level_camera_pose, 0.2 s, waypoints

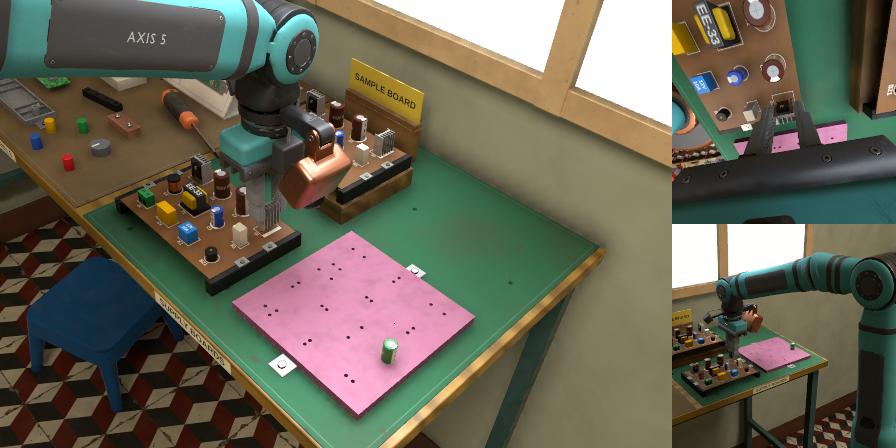R -51 511 652, 0 100 0, 71 0 71, 26. Camera 561, 4 63 77, 100 -7 0
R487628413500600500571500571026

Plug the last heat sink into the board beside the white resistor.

R487629413500600500571500571000
